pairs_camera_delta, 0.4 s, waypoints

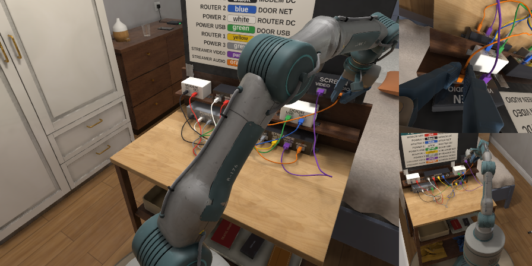R 449 -117 860, 3 52 86, -86 -43 29, 11. Base. Camera 645, -5 -83 -56

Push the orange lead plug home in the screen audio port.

position x=+0 y=-1 z=+2 rotation rx=-0.2 ry=-0.6 rz=-0.2 grip=+15 | base forward=+0 left=+0 turn_left=+0.0
